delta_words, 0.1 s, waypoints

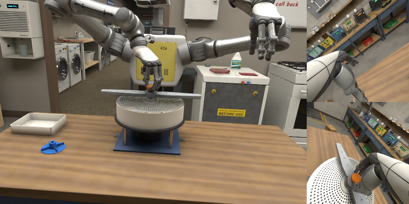R -2 207 833, 0 100 0, 58 0 -82, 29, tips 15 27 134, 26 72 135, 7 72 135, -11 46 60. L 311 60 694, 0 100 0, 6 0 100, 104, tips 9 10 133, 26 -112 135, 6 -113 135, -11 -44 71. Base. Camera 1245, 1 31 95, 100 -4 0

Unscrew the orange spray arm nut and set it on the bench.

R down 1 away 1 cw 4 open 1t500499500i500499500m500501500r500500500 L right 0 tipaway 0t500500500i500500500r500500500 B500500500
